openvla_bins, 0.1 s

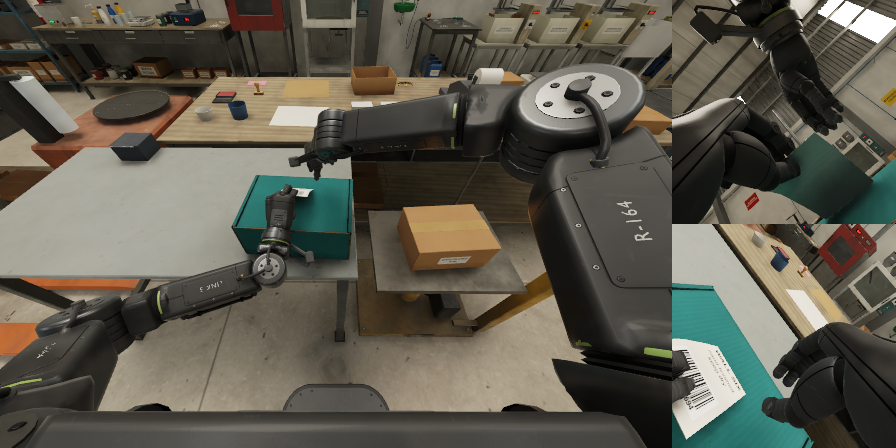R -57 -136 590, -5 54 84, -35 -80 49, 20, tips 13 23 105, 18 55 105, 3 56 105, -10 56 102, -23 58 92. L -110 -74 569, 3 -52 85, -10 85 52, 0, tips 13 -35 104, 19 -45 105, 5 -44 105, -9 -36 47, -18 -34 43. Base. Head 0 50. Camera 577, 0 -64 -77

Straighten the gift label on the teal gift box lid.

128 128 128 128 128 128 64 128 128 128 128 128 128 128 128 128 128 128 128 128 128 128 128 130 129 125 128 128 0 128 128 128 128 128 128 128 128 128 128 128 128 128 128 128 128 128 128 128 128
